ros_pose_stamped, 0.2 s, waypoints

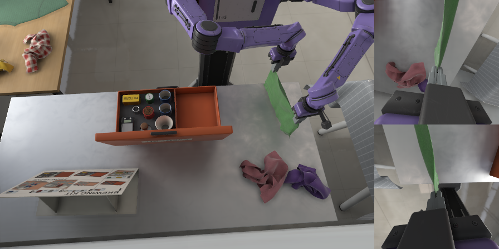R 301 172 175, 0 0 -100, 15 -99 0, 3. L 559 211 175, 0 -1 -100, -15 99 -1, 2. Base. Camera 958 -258 1111, -40 2 -92, 7 100 -1
right_pose: {position: {x: 0.3011, y: 0.1716, z: 0.1754}, orientation: {x: -0.997, y: -0.074, z: 0.001, w: 0.000}}
right_gripper: {position: 0.0025}
left_pose: {position: {x: 0.5586, y: 0.2109, z: 0.1753}, orientation: {x: 0.073, y: -0.997, z: 0.006, w: 0.002}}
left_gripper: {position: 0.0025}
base: {forward: 0.0000, left: 0.0000, turn_left: 0.000}

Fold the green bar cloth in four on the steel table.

right_pose: {position: {x: 0.3011, y: 0.1715, z: 0.1753}, orientation: {x: -0.997, y: -0.074, z: 0.001, w: 0.000}}
right_gripper: {position: 0.0000}
left_pose: {position: {x: 0.5588, y: 0.2107, z: 0.1753}, orientation: {x: 0.074, y: -0.997, z: 0.006, w: 0.002}}
left_gripper: {position: 0.0000}
